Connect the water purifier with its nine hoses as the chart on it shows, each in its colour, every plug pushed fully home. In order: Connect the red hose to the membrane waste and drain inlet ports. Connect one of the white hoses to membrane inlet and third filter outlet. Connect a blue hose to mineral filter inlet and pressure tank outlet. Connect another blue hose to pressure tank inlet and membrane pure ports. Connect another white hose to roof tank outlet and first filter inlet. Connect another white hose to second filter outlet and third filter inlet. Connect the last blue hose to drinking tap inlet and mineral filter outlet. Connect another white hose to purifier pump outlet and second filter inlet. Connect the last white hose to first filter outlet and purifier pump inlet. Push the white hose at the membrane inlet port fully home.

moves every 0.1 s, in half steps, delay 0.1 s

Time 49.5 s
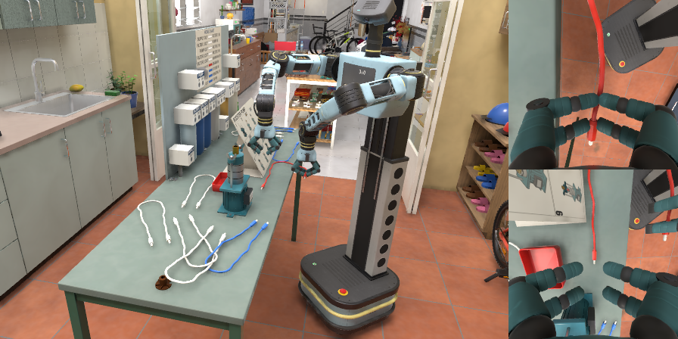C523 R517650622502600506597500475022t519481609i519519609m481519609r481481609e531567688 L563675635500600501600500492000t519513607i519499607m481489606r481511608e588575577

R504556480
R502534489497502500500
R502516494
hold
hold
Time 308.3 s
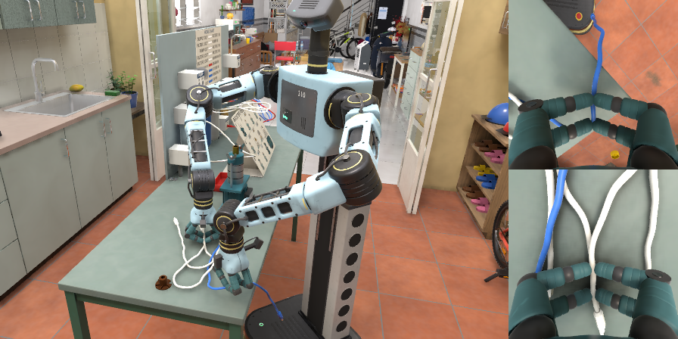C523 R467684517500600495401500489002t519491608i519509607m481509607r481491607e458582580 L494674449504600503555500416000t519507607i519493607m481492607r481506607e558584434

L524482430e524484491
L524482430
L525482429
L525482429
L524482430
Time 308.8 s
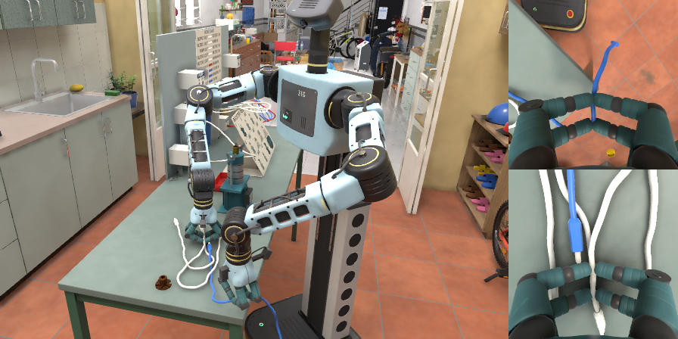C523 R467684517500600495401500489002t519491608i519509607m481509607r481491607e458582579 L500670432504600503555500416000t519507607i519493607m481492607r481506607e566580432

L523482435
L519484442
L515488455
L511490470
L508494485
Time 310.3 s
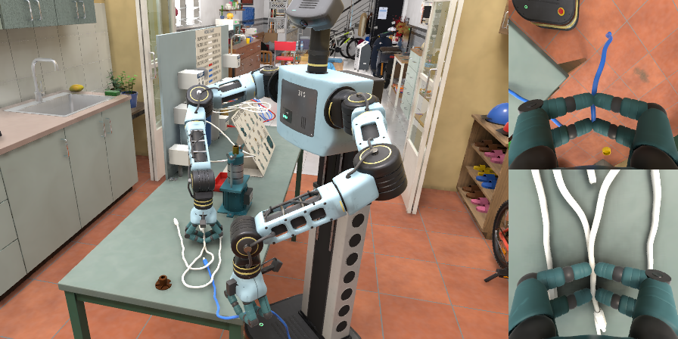C523 R467684517500600495401500489002t519491608i519509607m481509607r481491607e458582580 L504667419504600502555500416000t519507607i519493607m481492607r481506607e570579431

L502498504
hold
R500500503 L501496498
R499500504 L504496490
L508492478
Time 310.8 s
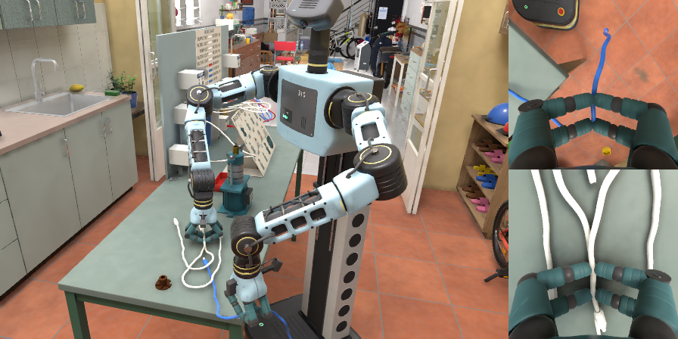C523 R467684517500600495401500489002t519491608i519509607m481509607r481491607e458582580 L504667419504600502555500416000t519507607i519493607m481492607r481506607e570579431

L515490462
L518486446
L523484435
L522482429
L524482428e489494498
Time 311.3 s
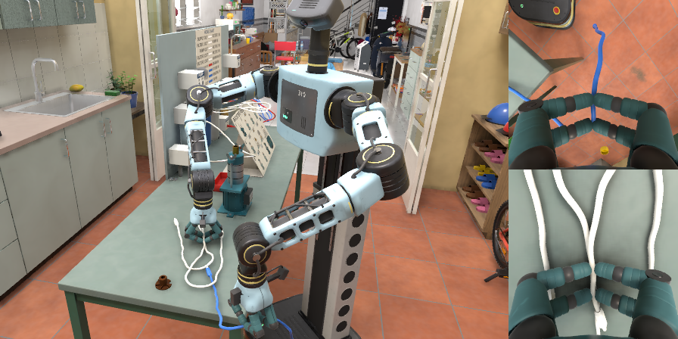C523 R466684517500600495401500489002t519491608i519509607m481509607r481491607e458582580 L507665409504600503555500416000t519507607i519493607m481492607r481506607e571578431

L522474432
L520462438
L518444449498498499500
L513430461
L509418471
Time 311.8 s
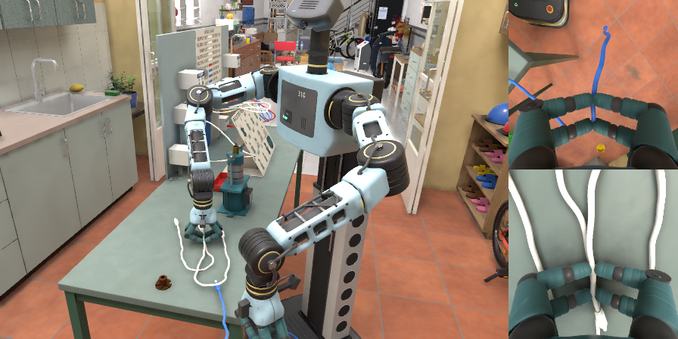C523 R466684517500600495401500489002t519491608i519509607m481509607r481491607e458582580 L511657395504600503555500417000t519507607i519493607m481492607r481506607e571576431

L507408480500500500500
L501398490
L497390500
L494384510
L490376518
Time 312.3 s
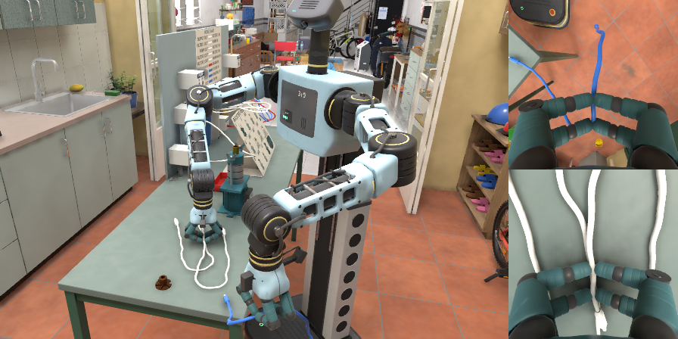C523 R466684517500600495401500489002t519491608i519509607m481509607r481491607e458582580 L512637391504600503555500417000t519507607i519493607m481492607r481506607e574571430

L487372524r500483484e492460501
L485370527
Rt500511491i500484486m500485487r500515487 L483370528
Rt500502496i500494494m500494495r500505495 L483370528
Rt500493500i500506500m500506501r500493501 L486370528m500517484
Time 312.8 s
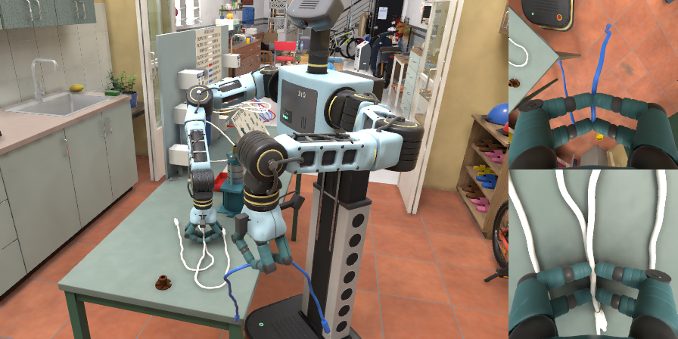C523 R466684517500600495401500489002t519491608i519509607m481509607r481491607e458582580 L509610395504600502555500417000t519507607i519493607m481492607r481506607e575563430

Rt500490502i500510502m500510503r500490503 L486370528
Rt500490503i500512503m500511503r500489503 L486376528
Rt500495502i500507502m500507502r500493502 L488386526
R500494503t500499500m500502500r500497500 L489408522
R500484503 L493432517e470462510
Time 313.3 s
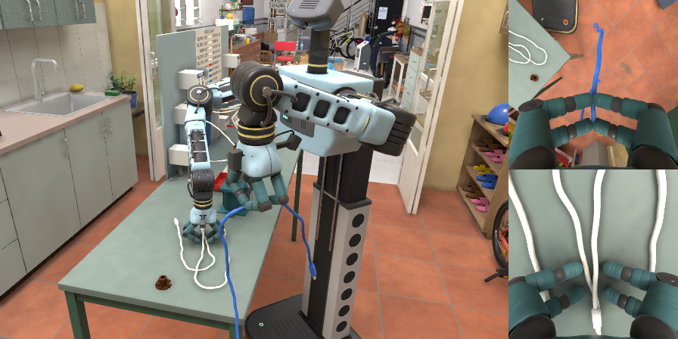C523 R466684517500600495401500489023t519480610i519519609m481519609r481481609e458582580 L506584400504600503555500417000t519507607i519493607m481492607r481506607e569556432

R500466506 L495460512
R501444511 L499478507
R500416518
R498392527e480428544 L502496504
R498382530e483422549 Le494502500
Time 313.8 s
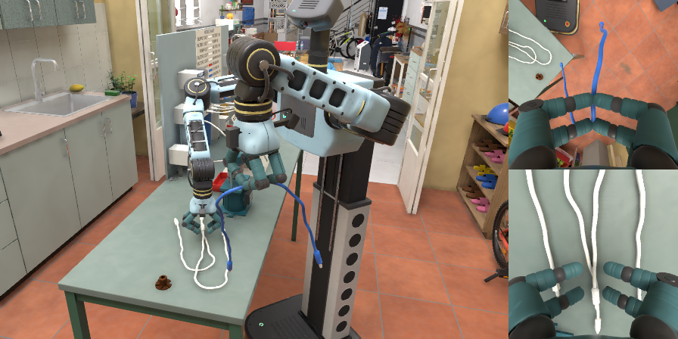C523 R466673519500600495401500489023t519481609i519519609m481519609r481480609e456576583 L505577401504600503555500417000t519507607i519493607m481492607r481506607e566551433

R498386533e489428546
R498406527
R500430521
R499456513
R501478508
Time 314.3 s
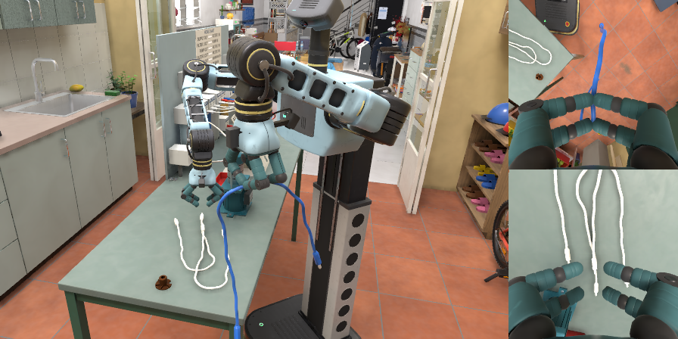C523 R466653524500600494401500489023t519481609i519519609m481519609r481480609e453562593 L505577401504600503555500417000t519507607i519493607m481492607r481506607e566551433

hold
hold
hold
hold
hold
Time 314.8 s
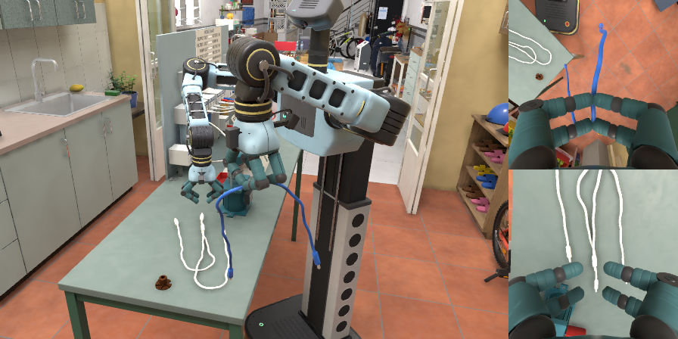C523 R465651524500600495401500489023t519481609i519519609m481519609r481480609e453561594 L505577401504600503555500417000t519507607i519493607m481492607r481506607e566551433

hold
hold
R503486503500496500500 L509496502500492500500
R507468501500492500500 L513494503500482500500
R513438501500486500500 L518492510500466500500e516494500
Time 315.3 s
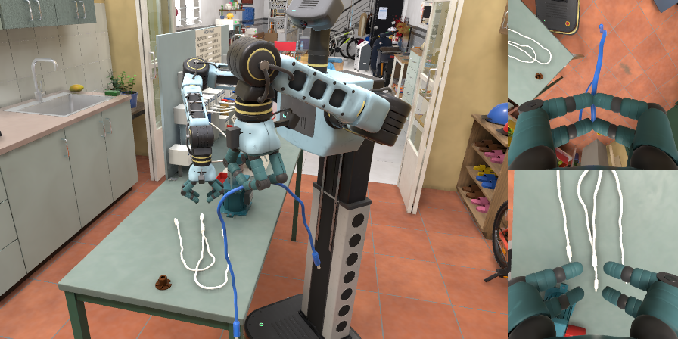C523 R466650524501600495401500488023t519481609i519519609m481519609r481480609e453561594 L506577401504600503557500418000t519507607i519493607m481492607r481506607e566551433

R517412499500480500500 L517490523500450500500e521494500
R521382500500474500500 L509490545500434500500e524498500
R521362503500466500500 L493488568499420502500e517498499
R514354512500456500500 L472488595499412502500
R504356522503444500500e514446536 L454490619499408502500
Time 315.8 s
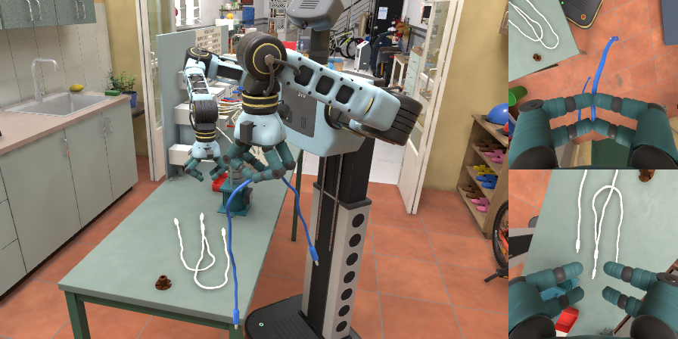C523 R469628524501600495405499470023t519481609i519520609m481519609r481480609e455552598 L507575408502600503587500450000t519507607i519493607m481492607r481506607e571551432

R488364538503432500500e514456544 L444492634499408502500t500487490
R476370548504422501500 L438492640499408502500r500483483
R465376558504414501500 L437494642500408500500i500518483
R460380564504410501500 L437494639500410500500t500487489i500518482e443472519
R456384565506408502500 L445496627500418500500
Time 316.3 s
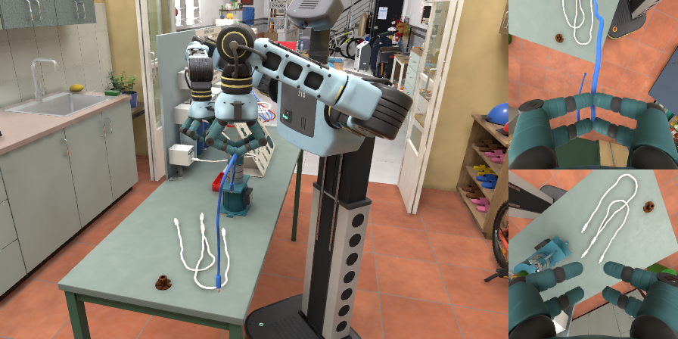C523 R465599532502600497433499426023t519481609i519520609m481519609r481480609e457543609 L494574436500600501599500516000t519506608i519493608m481492607r481506608e566548434

R456388565505410504500 L453496608500430500500m500517484
R461398559505418504500e514484536 L466496582500446500500
R468412552503430503500 L477496557500464500500
R476434540503448503500 L487498533502480501500
R485454527502464501500
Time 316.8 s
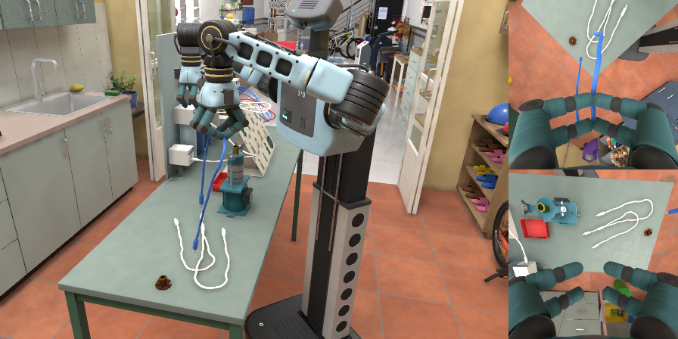C523 R456577545501600499491499400023t519481609i519520609m481519609r481480609e461540620 L485573455500600500582500557000t519506608i519493608m481493606r481506608e555543438

R492474515502480501500
R496488507502490501500
Lr500482482
hold
L503498503
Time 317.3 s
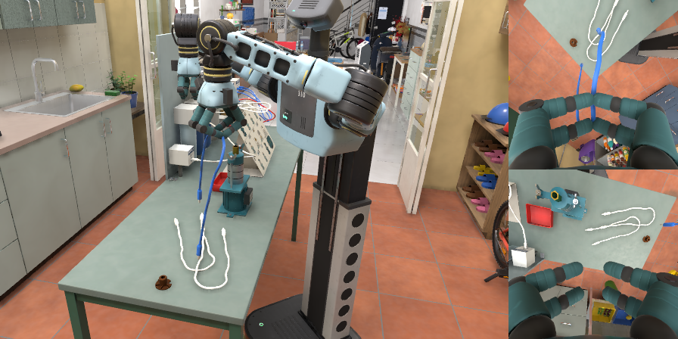C523 R455573547500600500500500400023t519481609i519520609m481519609r481480609e461540621 L485573456500600500581500558000t519506608i519493608m481493607r481506608e555543438

hold
hold
hold
L503498500
hold
